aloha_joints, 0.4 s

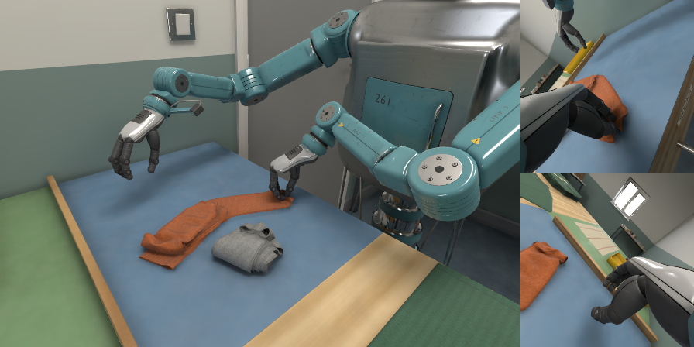R joints 54 40 -33 80 54 -57 -2, 651 -296 903, 16 6 -98, 92 34 17, 44, tips 15 17 124, 21 76 125, 4 77 125. L joints 59 -5 -93 102 12 -93 81, 350 -141 816, 3 -2 -100, -94 35 -4, 0, tips 15 -38 125, 21 -53 126, 4 -51 126. Torso joints 279. Base. Camera 775 344 1216, -52 -71 -47, -81 58 2
[1.028, -0.081, -1.630, 1.781, 0.213, -1.617, 1.412, 0.00, 0.015, -0.038, 0.125, 0.021, -0.053, 0.126, 0.004, -0.051, 0.126, 0.937, 0.702, -0.583, 1.405, 0.946, -1.001, -0.033, 0.46, 0.015, 0.017, 0.124, 0.021, 0.076, 0.125, 0.004, 0.077, 0.125, 0.279, 0.000, 0.000, 0.000]

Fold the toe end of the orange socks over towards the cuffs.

[1.041, -0.086, -1.610, 1.785, 0.231, -1.633, 1.399, 0.00, 0.015, -0.047, 0.123, 0.021, -0.047, 0.124, 0.004, -0.046, 0.125, 0.938, 0.702, -0.583, 1.405, 0.947, -1.002, -0.034, 0.46, 0.015, 0.017, 0.124, 0.021, 0.076, 0.126, 0.004, 0.077, 0.126, 0.279, 0.000, 0.000, 0.000]
